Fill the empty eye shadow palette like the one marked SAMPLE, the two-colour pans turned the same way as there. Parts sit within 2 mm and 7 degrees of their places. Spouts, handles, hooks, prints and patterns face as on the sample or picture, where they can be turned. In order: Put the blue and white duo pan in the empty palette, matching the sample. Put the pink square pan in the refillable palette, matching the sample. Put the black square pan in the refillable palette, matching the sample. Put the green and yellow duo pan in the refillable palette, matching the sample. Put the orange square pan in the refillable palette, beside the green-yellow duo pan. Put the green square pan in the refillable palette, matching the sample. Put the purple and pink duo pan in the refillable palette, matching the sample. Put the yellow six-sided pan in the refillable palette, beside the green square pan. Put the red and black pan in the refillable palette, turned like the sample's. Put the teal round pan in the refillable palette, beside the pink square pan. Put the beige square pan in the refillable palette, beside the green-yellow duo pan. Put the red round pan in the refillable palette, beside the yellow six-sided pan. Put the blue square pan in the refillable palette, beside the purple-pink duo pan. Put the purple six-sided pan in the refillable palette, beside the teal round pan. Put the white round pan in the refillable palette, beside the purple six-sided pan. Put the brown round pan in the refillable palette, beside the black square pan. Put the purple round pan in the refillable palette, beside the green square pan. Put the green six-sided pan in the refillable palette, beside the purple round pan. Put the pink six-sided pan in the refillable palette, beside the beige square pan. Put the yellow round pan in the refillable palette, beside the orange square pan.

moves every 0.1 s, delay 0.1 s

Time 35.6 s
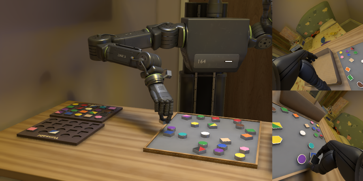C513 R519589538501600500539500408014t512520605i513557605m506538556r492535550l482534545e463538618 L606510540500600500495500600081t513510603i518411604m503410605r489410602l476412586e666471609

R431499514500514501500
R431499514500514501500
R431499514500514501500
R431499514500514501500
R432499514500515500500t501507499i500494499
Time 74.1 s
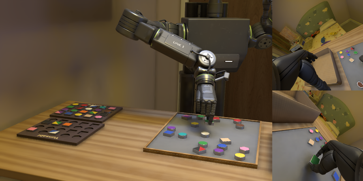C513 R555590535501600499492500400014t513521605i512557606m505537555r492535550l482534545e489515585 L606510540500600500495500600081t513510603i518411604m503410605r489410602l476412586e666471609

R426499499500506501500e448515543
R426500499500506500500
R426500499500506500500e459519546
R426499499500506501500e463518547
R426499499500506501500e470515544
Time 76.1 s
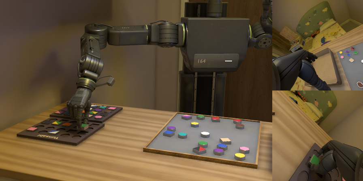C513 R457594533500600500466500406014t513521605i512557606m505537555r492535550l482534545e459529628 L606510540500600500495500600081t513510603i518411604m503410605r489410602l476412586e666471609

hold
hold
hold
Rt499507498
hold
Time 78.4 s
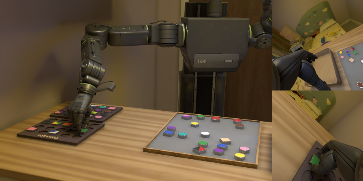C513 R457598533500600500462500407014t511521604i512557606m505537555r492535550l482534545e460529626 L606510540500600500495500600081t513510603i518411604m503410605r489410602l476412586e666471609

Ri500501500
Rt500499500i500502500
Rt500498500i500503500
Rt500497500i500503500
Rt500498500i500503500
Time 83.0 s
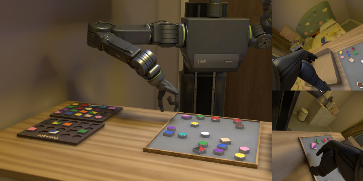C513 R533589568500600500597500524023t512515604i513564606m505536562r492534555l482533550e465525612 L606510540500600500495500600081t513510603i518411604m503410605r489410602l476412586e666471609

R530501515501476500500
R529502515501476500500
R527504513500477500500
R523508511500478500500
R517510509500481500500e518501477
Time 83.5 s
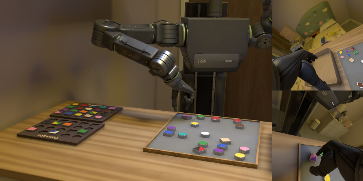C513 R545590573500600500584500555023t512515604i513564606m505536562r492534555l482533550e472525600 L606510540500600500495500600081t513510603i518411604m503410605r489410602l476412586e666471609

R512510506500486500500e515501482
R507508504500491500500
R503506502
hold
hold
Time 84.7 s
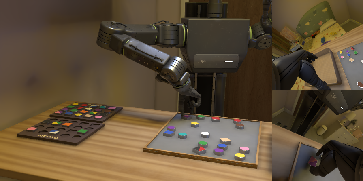C513 R549596575500600500574500568021t512516604i513562606m505536562r492534555l482533550e476526595 L606510540500600500495500600081t513510603i518411604m503410605r489410602l476412586e666471609

R501505502t500503500i500496500
Rt500500501i499501500
Rt500499500i500501500
Rt500502500i500497500
Rt500506500i500495500
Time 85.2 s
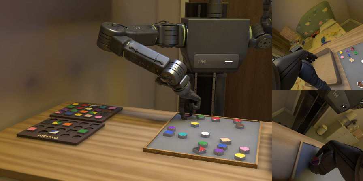C513 R549598575500600500574500568018t512518605i513560605m505537562r492534555l482532550e477527595 L606510540500600500495500600081t513510603i518411604m503410605r489410602l476412586e666471609

Rt500505500i500495500
Rt500501500i500498500
Rt501505498i501494498m500500499r500500499l500501499
Rt501506498i501493498m500500497r500500497l501500498
Rt501508498i501493498l501500498
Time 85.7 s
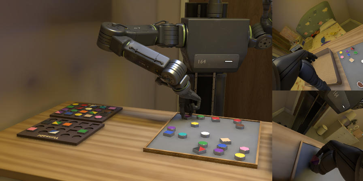C513 R549598575500600500574500568014t513520604i513557605m506537561r492534554l482533549e477527595 L606510540500600500495500600081t513510603i518411604m503410605r489410602l476412586e666471609

Rt500508499m500500497l500500498
Rt500507499m500500497r500500498l500500498
hold
hold
R500494501m500500499r500501499l500501499
R499488500500501500500
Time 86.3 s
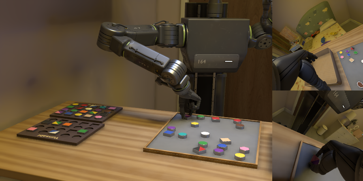C513 R549598575500600500574500568014t513520604i513557605m506537557r492534551l482533547e477527595 L606510540500600500495500600081t513510603i518411604m503410605r489410602l476412586e666471609

R495483499500504500500
R488481498500508500500
R476482495500513500500
R464484491500518500500e476496533
R451489487500521500500e474500539
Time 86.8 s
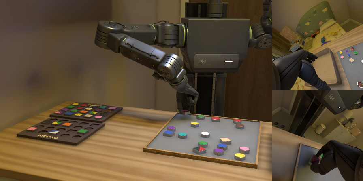C513 R544591574500600500580500560014t513520604i513557605m506537556r492535550l482534546e471525603 L606510540500600500495500600081t513510603i518411604m503410605r489410602l476412586e666471609

R441494484500522500500e475503542
R435498483500522500500e478505542
R433499483500522500500
R432499483500523501500
R432500483500523501500
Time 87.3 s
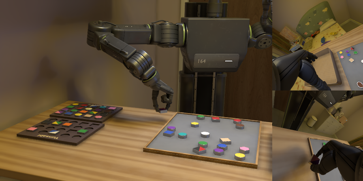C513 R519589567501600500595499533014t513520604i513557605m506537556r492535550l482534546e462527620 L606510540500600500495500600081t513510603i518411604m503410605r489410602l476412586e666471609

R432500482500523501500
R432500482500523501500
R432499482500523501500
R432499482500522501500
R434499482500522501500
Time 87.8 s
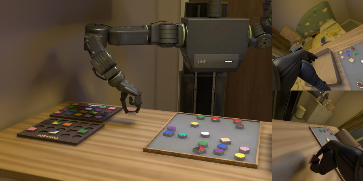C513 R492589560501600500600499501014t513520604i513557605m506537556r492535550l482534546e459529628 L606510540500600500495500600081t513510603i518411604m503410605r489410602l476412586e666471609

R437500483500522501500
R446504486499521501500
R456507488499520501500
R469509492499516502500
R481509495500511502500
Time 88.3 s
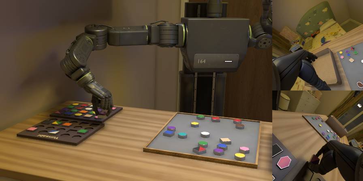C513 R469591554501600500596499472014t513520604i513557605m506537556r492535550l482534546e459530628 L606510540500600500495500600081t513510603i518411604m503410605r489410602l476412586e666471609

R490508498500506501500
R497506499
R499504500
hold
R501501501
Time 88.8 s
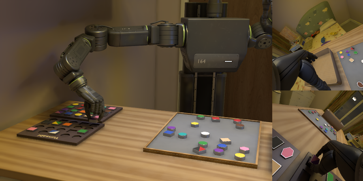C513 R465594553500600500594500465014t513520604i513557605m506537556r492535550l482534546e459530627 L606510540500600500495500600081t513510603i518411604m503410605r489410602l476412586e666471609

hold
hold
hold
R501502501
R500505501
R500506501
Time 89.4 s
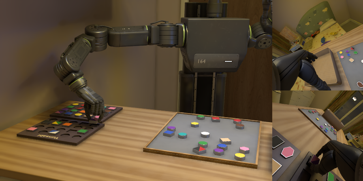C513 R465595553500600500594500465014t513520604i513557605m506537556r492535550l482534546e459530627 L606510540500600500495500600081t513510603i518411604m503410605r489410602l476412586e666471609

R500506501
R501504501
R501503501
hold
hold
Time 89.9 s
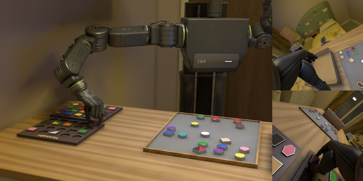C513 R465597553500600500594500465014t513520604i513557605m506537556r492535550l482534546e460531626 L606510540500600500495500600081t513510603i518411604m503410605r489410602l476412586e666471609

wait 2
Rt500504500i500497500
Rt500501500i500499500
Rt500499500i500501500
Rt500498500i500501500
Rt500498500i500502500
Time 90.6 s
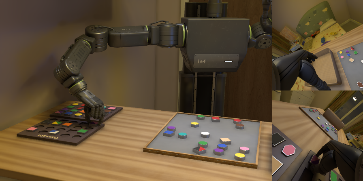C513 R465598553500600500594500465016t512519605i513558605m506537556r492535550l482534546e460531626 L606510540500600500495500600081t513510603i518411604m503410605r489410602l476412586e666471609

Rt500498500i500502500
Rm500500501r500500501l500500501
Ri500502500m500500503r500500502
Rm500500504l500500501
Rm500500504r500500502l500500501
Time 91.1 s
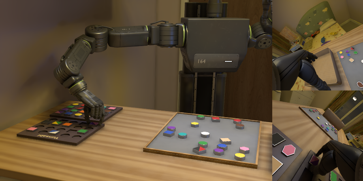C513 R465598553500600500594500465019t512517605i513561605m506536559r492534552l482534547e460531626 L606510540500600500495500600081t513510603i518411604m503410605r489410602l476412586e666471609

R501498501l500500501
R501496501m500500502r500500502l500500501
R501492501l500500501
R500487501r500500502l500500501
R503483501t500498500i500502500
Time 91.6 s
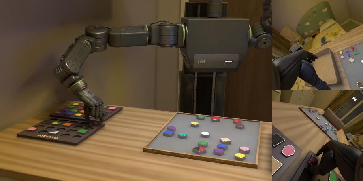C513 R464596553500600500594500465020t512517605i513562605m506536562r492534554l482534548e460531626 L606510540500600500495500600081t513510603i518411604m503410605r489410602l476412586e666471609

R509481502500499500500r500499501l501500501
R520482502500497500500l501499501
R533486502500496500500
R547491502500495500500
R559495502500495500500e500496499 Le498500499
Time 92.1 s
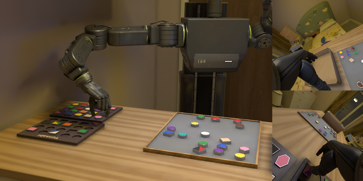C513 R473590553500600500595500468022t512515605i513564605m506536562r492533556l482533550e459530629 L606510540500600500495500600081t513510603i518411604m503410605r489410602l476412586e666471609

R567498502500494500500
R572499502500494500500
R573499503500494500500
R574499503500495499500
R574499503500495499500
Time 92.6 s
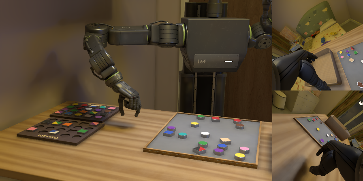C513 R501590553499600500597501476022t512515605i513564605m506536562r492533556l482533550e460528625 L606510540500600500495500600081t513510603i518411604m503410605r489410602l476412586e666471609

R574499502500494499500e511491471
R574499502499494499500e514490465
R574499503499494499500e518489461
R572500503500495499500
R570502503500495499500
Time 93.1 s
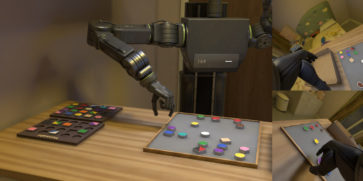C513 R530589553499600500599501484022t512515605i513564605m506536562r492533556l482533550e465525612 L606510540500600500495500600081t513510603i518411604m503410605r489410602l476412586e666471609

R564505503500495499500
R555509502500495499500
R542511502500495499500e522499470
R528511502e518498478
R516508502e511500487
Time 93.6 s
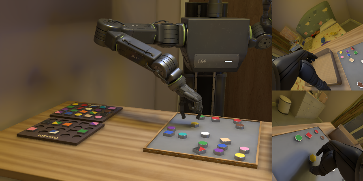C513 R551593554500600501600500490022t512515605i513564605m506536562r492533556l482533550e475523598 L606510540500600500495500600081t513510603i518411604m503410605r489410602l476412586e666471609

R508506501499499500500
hold
hold
hold
hold
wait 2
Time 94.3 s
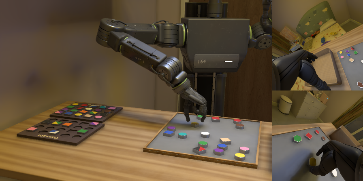C513 R553595554500600500600500491022t512515605i513564605m506536562r492533556l482533550e476523596 L606510540500600500495500600081t513510603i518411604m503410605r489410602l476412586e666471609

R500500502
hold
R500500501
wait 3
R501503502
R501507502500501500500t500502500i500497500
R501509502t501506499i501495499r500500499
R501508501t500502500i500498500r500501500
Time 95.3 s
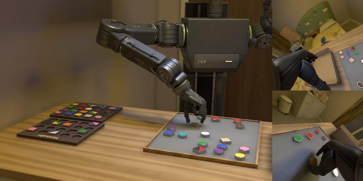C513 R553596554500600500600500490019t512517605i513561605m506536562r492533555l482533550e476524596 L606510540500600500495500600081t513510603i518411604m503410605r489410602l476412586e666471609

R501505501
Rt500499500
hold
R500500501t500503500i500497500
Rt500505500i500495500r500499500
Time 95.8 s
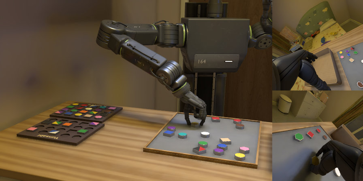C513 R553598554500600500600500490018t513518604i513561605m506536562r492534556l482533550e476525596 L606510540500600500495500600081t513510603i518411604m503410605r489410602l476412586e666471609

Ri500494500
Rt500505500i500494500
Rt500503499i500496499
Rt501506498i501494498m500500498r500500498l500501498
Rm500500497l500500498
Rt501508499i501492499r500500497l500500498
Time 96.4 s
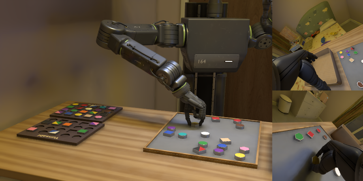C513 R553598554500600500600500490013t513521604i513557605m506537561r492533554l482533548e476525596 L606510540500600500495500600081t513510603i518411604m503410605r489410602l476412586e666471609

Rt500508499m500500497l500500498
Rr500500498
hold
Rm500500498r500501498l500501499
hold
R501496501
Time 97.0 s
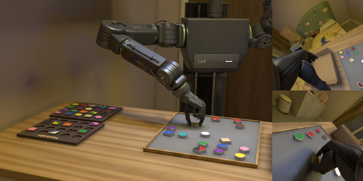C513 R553598554500600500600500490013t513521605i513557606m506537556r492534551l482534546e476525596 L606510540500600500495500600081t513510603i518411604m503410605r489410602l476412586e666471609

R501491501
R498485500500502500500
R492481498500506500500
R481481495500511500500
R469483491500517500500e483494523
